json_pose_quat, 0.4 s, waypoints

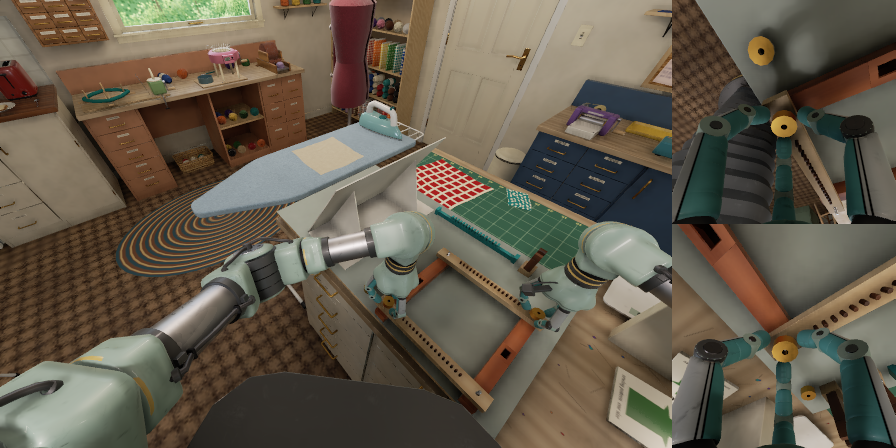R 445 -429 967, 0 0 -100, 95 -31 0, 34, tips 0 -25 147, 22 12 146, -22 12 146. L 437 -83 968, 0 0 -100, 76 -65 0, 34, tips 0 25 147, 22 -13 147, -21 -12 147. Base. Head 7 44. Camera 108 6 1542, 71 8 -70, 11 -99 0
{"right": {"position": [0.445, -0.429, 0.967], "rotation": [0.001, -0.810, -0.586, 0.002], "gripper": 0.034, "thumb": [0.000, -0.025, 0.147], "index": [0.022, 0.012, 0.146], "middle": [-0.022, 0.012, 0.146]}, "left": {"position": [0.437, -0.083, 0.968], "rotation": [0.001, 0.909, 0.417, 0.001], "gripper": 0.034, "thumb": [0.000, 0.025, 0.147], "index": [0.022, -0.013, 0.147], "middle": [-0.021, -0.012, 0.147]}, "base": [0.000, 0.000, 0.000], "head": [0.114, 0.775]}

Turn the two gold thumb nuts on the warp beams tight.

{"right": {"position": [0.445, -0.428, 0.967], "rotation": [0.002, -0.444, -0.896, 0.002], "thumb": [0.000, -0.025, 0.146], "middle": [-0.021, 0.012, 0.146]}, "left": {"position": [0.438, -0.083, 0.968], "rotation": [0.002, 0.614, 0.789, 0.001], "gripper": 0.035, "thumb": [0.000, 0.025, 0.146], "middle": [-0.022, -0.013, 0.147]}}
